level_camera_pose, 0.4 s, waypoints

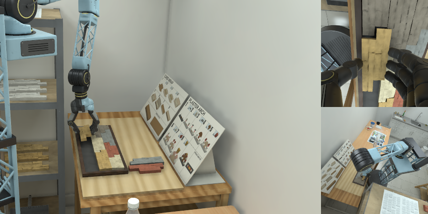R -326 793 1767, 10 99 3, 95 -10 28, 49, tips 0 -37 175, 30 35 178, 0 35 178, -30 35 178. Camera 870, 3 34 94, 100 -8 0
R418698692510599503595490528049t500500500i500500500m500500500r500500500

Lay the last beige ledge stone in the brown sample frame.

R418703692510599503596490527034t500520495i500489498m500489498r500488497
